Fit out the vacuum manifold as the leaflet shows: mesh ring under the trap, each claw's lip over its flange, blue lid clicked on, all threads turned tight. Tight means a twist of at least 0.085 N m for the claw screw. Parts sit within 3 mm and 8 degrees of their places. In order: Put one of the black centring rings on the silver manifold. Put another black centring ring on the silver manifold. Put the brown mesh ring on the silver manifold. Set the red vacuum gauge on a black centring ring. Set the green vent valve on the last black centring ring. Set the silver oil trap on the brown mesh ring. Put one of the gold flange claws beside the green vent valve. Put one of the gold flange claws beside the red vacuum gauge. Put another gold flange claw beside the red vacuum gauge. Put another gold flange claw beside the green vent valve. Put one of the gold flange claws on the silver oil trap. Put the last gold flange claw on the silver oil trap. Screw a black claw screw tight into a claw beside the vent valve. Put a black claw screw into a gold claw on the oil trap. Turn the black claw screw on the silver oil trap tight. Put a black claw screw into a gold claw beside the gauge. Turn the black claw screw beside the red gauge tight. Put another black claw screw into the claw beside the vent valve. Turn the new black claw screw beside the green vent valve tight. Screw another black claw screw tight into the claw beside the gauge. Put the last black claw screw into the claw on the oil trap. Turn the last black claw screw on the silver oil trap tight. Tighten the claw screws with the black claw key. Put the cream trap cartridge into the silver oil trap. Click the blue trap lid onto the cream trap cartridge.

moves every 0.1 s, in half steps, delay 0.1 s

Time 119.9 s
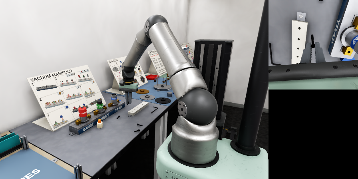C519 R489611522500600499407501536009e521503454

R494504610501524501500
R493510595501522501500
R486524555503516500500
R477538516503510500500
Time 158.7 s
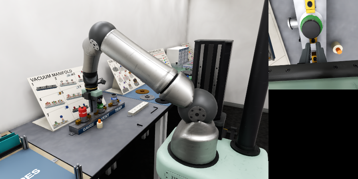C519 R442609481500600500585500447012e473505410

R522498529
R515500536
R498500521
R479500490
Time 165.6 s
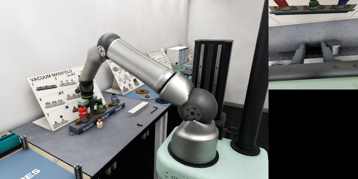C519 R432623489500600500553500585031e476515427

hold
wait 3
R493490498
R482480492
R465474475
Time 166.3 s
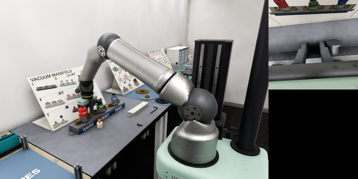C519 R431622489500600500553500585030e476515426

R452476455
R444484432
R444492415
R444496407
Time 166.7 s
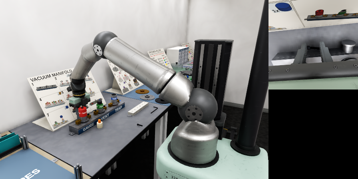C519 R420618477500600500553500585030e472513417

R446500402
R456504398
R467506399
R478510413e489492445
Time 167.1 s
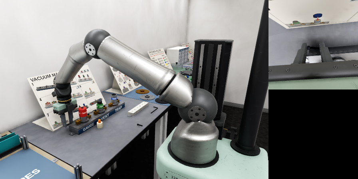C519 R409618455500600500553500585030e468510404

R490516435
R497522462
R499526484
R500518497
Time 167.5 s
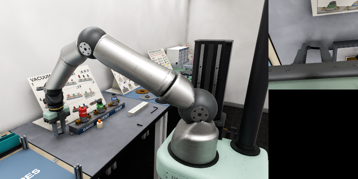C519 R407622443500600500553500585030e466511399

R500506500500498500512
hold
R500500500500500500500
hold
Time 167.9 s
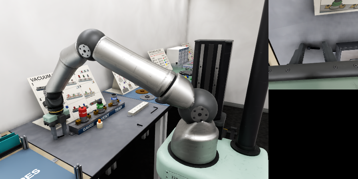C519 R407623442500600500553500585042e466511399

hold
hold
R500488500500510500500
R499478499500518500497
R499482499500524500500
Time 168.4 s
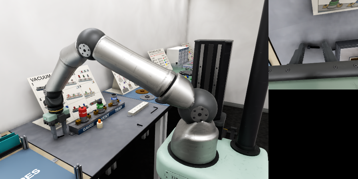C519 R407621442500600500559500581039e466510398

R499492499500528500500
R499496499500530500500
R499498499500534500495
R497498497500554500500
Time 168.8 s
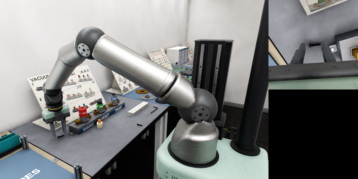C519 R407620442500600500576500565034e466510395

R499496496500578500495
R497494494500596500500
R497494494500604500495
R497494494500606500500
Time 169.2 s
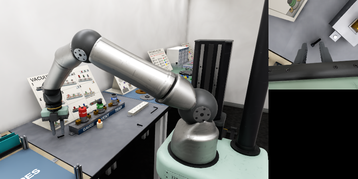C519 R406618441500600500600500501024e464513389

R497494494500602500497
R496494496500582500500
R499496496500560500500
R500500497500540500500
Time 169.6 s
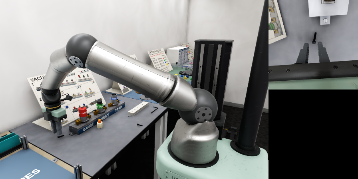C519 R406617440500600500581500441021e462515384

R499502499500522500500
R499504499500514500500
R500508500500512500500
hold
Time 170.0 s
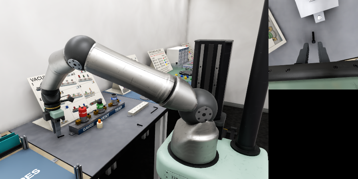C519 R406618440500600500571500430021e461516383

R500502500
hold
hold
R500510500
R501520499
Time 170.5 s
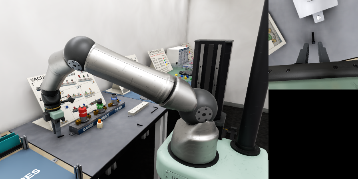C519 R406619440500600500571500430021e461517383

R501524499
R500522500
R500512500500502500500
R500504500
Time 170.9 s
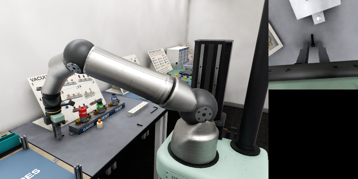C519 R406624439500600500571500430021e460519383

hold
hold
R500500500500500500479
hold
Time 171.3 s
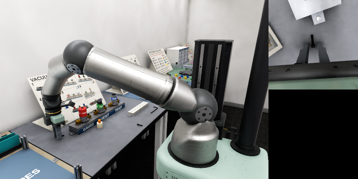C519 R406624439500600500571500429016e460519383

hold
hold
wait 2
R503492503500496500500
R507482507500490500500
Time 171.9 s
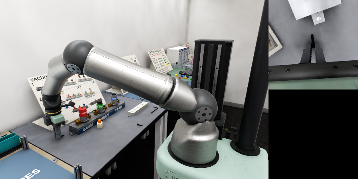C519 R406623440500600500571500430009e460519383

R519478520500478500500
R529482530500468500500
R528492529500474500500
R516500520500484500500
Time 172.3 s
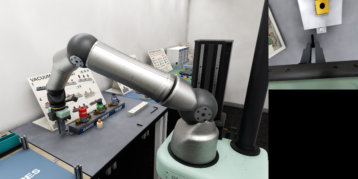C519 R411619445500600500583500445009e463514387

R511502514
R508496512
R507484510
R507474513
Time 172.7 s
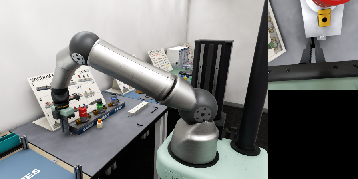C519 R413618447500600499585500447009e464513389

R511470520
R515476524
R516484526
R512486522
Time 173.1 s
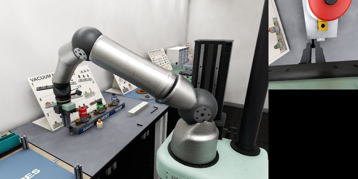C519 R415613451500600499585500447009e465510390

R505482511
R501472501
R510458502
R521448508e517472489
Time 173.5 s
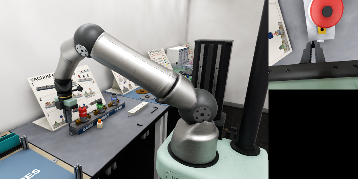C519 R417607452500600500585500447008e467506390

R535454516
R543468522
R535484519
R518494510
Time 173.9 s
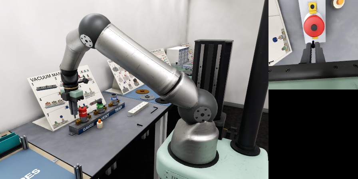C519 R425599456500600500585500447008e472500390

R507500504
hold
hold
hold
R500512500
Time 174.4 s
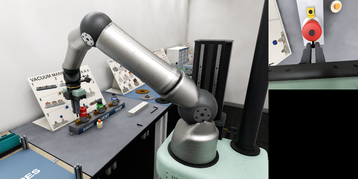C519 R426599457500600500585500447008e472500390

R500524500
R499534499
R499536499
R500532500
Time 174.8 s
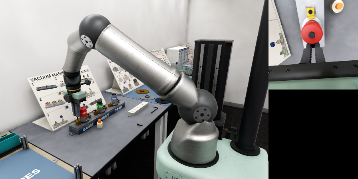C519 R425605457500600500585500447008e470503391

R500526500
hold
R500504500
hold
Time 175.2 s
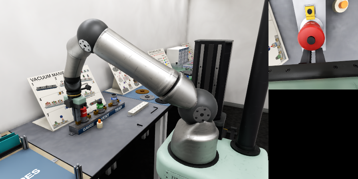C519 R425609457500600500585500447008e469505392

hold
R500500500500500500510
R500500500500500500504
hold
hold
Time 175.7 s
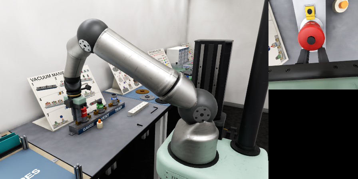C519 R425609457500600500585500447012e469505392

hold
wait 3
R500500492
R500498486
R507498499
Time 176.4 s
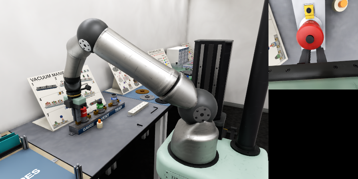C519 R425609456500600500585500447013e469504391

R515500513
R508500520
R494500514
R479500492
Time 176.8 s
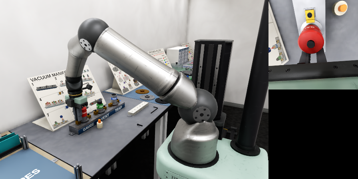C519 R426609458500600500585500447014e469505393

R475500474
R484500471
R503500483
R521500508
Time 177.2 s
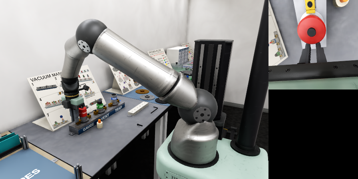C519 R424609454500600500585500447012e469504390

R522498526
R512500536
R501500524
R480500491
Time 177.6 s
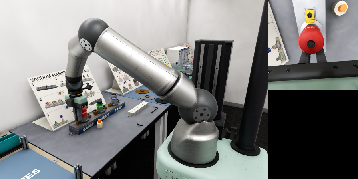C519 R426609459500600500585500447013e469505394

R474500472
R485500473
R505498485
R521498508
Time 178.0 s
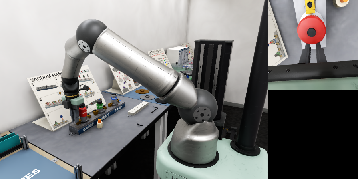C519 R424609454500600500585500447012e469504390

R521500527
R512500533
R498500521
R479502492
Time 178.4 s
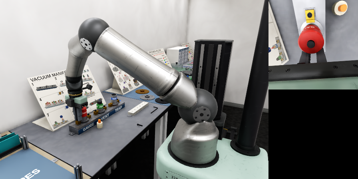C519 R426609458500600500585500447014e469505394

R475502474
R485500473
R503498483
R521498508
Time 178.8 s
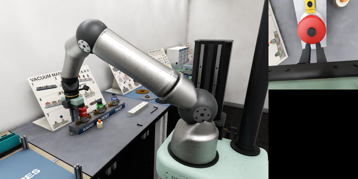C519 R424609454500600500585500447012e469504390

R523500527
R512500536
R499500523
R479500490
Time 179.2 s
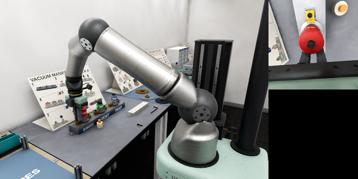C519 R426609459500600500585500447014e469505394

R474502472
R485500473
R505500485
R521500508
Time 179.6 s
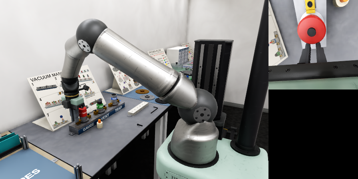C519 R424609454500600500585500447012e469504390

R522500526
R512500533
R498500521
R480500491
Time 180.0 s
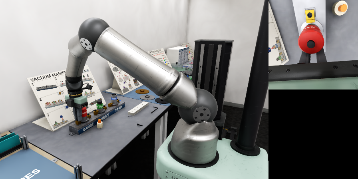C519 R426609458500600500585500447014e469505394

R475500474
R485500473
R505500485
R521500508
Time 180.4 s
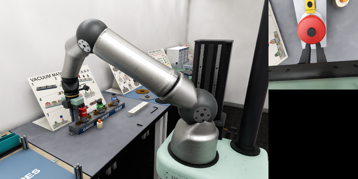C519 R424609454500600500585500447012e469504391

R521500527
R512500533
R498500521
R479500492
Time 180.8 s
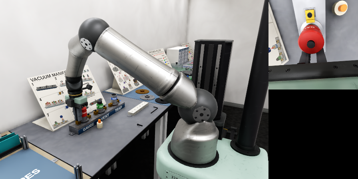C519 R426609458500600500585500447014e469505394

R475500474
R485498473
R503498483
R520500506
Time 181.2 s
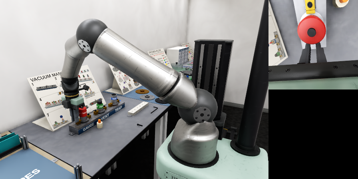C519 R424609454501600500585499447012e469504390

R522500526
R510502534
R503502535
R498502513
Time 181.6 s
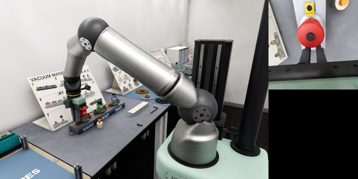C519 R426609458500600499585499447013e469504394

R491500481
R491500481
hold
hold
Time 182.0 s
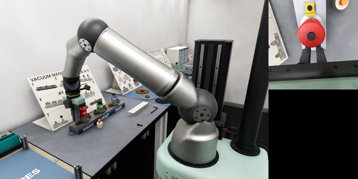C519 R424609455500600500585500447012e469504392

hold
R500486500
R500466500
R501442499
R506428500500502500500e520470484
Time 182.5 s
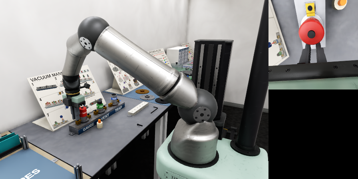C519 R425604455500600500585500447012e471501391

R523432503500512500500
R544446508500524500503
R573468513500538500500
R597488518500550500500
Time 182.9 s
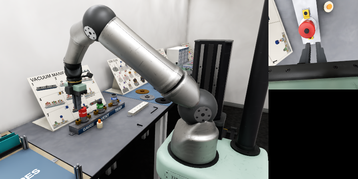C519 R432590457500600500577500436015e478493387

R607498520500556500500
R610500520499558499500
R613500520499558499500
R614500521501558499503
